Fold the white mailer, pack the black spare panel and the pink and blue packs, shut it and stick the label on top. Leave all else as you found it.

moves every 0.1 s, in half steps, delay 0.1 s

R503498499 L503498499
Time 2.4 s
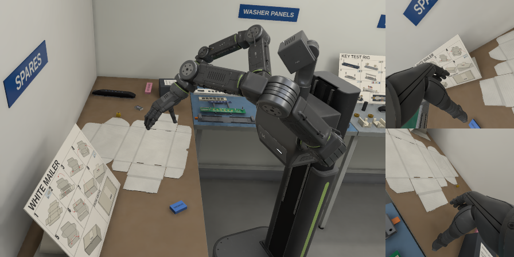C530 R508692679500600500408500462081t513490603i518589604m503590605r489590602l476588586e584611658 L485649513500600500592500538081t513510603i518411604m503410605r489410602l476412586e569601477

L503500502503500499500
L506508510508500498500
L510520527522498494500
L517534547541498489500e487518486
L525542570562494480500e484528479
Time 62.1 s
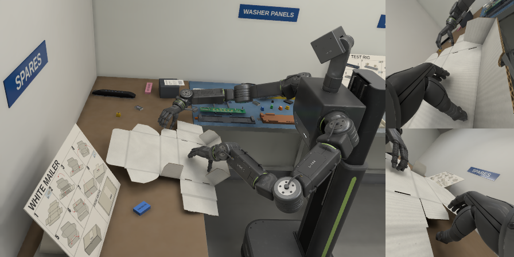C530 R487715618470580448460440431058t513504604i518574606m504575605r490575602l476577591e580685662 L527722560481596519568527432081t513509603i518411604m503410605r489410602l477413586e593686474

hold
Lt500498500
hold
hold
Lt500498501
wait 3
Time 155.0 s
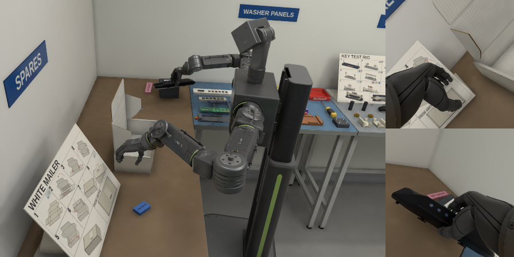C530 R490695704472596503455484588036t513512605i518561605m503561605r490561602l477562592e586656704 L458691515479598504596521483045t513489604i518432605m503432606r489432602l477429591e537650451

hold
hold
Rt500531491l501499500
hold
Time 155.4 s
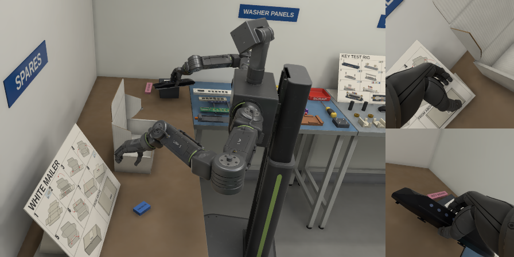C530 R489695703472596504455484588036t513512605i518561605m503561605r490561602l477562592e585656704 L457692515480598504596521482045t513489604i518432605m503432606r489432602l477429591e537650451

hold
hold
R492498454500488500500
R485498410500478500500
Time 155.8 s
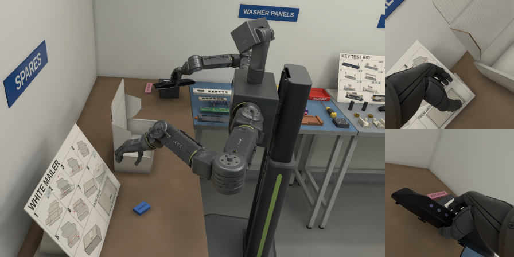C530 R490695703472596504455484588036t513512605i518561605m503561605r490562602l478562592e586656704 L457692515480598504596521482045t513489604i518432605m503432606r489432602l477429591e537650451

R477500371500468500500
R473500362500466500500
R472500360500466500500
R474498361500466500500
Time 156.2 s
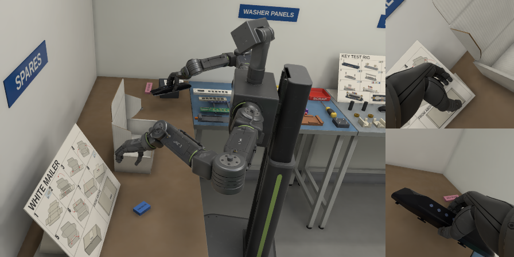C530 R485695684472596500441483579036t513512605i518561605m503561605r490562602l478562592e578653705 L457692515480598504596521482045t513489604i518432605m503432606r489432602l477429591e537650451

R475498359499466502500
R475500359497464501500e392462484
R474500361497464501500
R474500361500464500500
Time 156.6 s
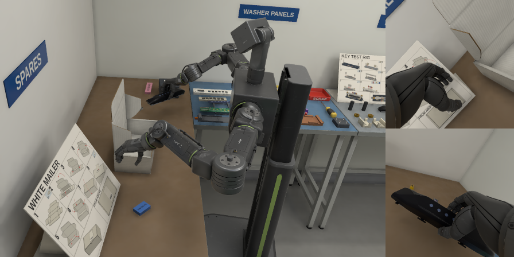C530 R480695660472596494427483566036t513512605i518561605m503561605r490562602l478562592e562648705 L457692515480598504596521482045t513489604i518432605m503432606r489432602l477429591e537650451

R474498361500464500500
R474498361500464500500e375458440
R474498361498466499500e380448431
R473498362498466499500e386436418
